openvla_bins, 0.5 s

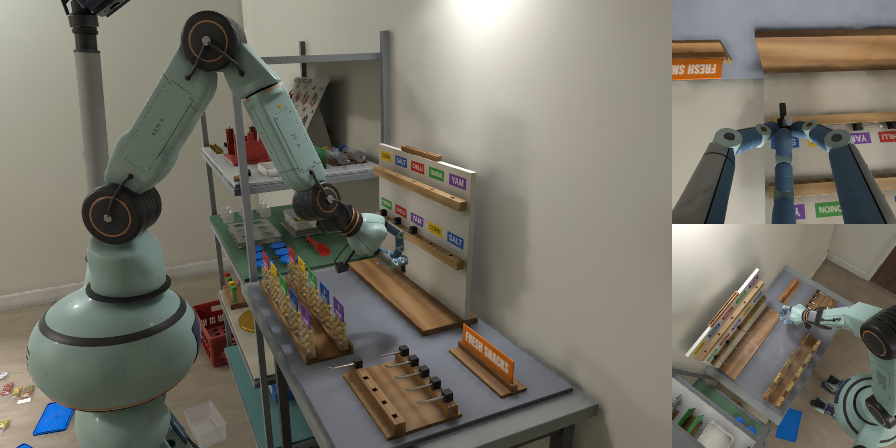R 146 69 1132, 73 45 51, -7 -70 71, 11, tips 0 -15 146, 13 9 147, 8 -5 130. Base. Camera 636, -4 -95 -31

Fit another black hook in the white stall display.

160 84 195 129 126 124 0 128 128 128 128 128 128 128 128 128 128 128 128
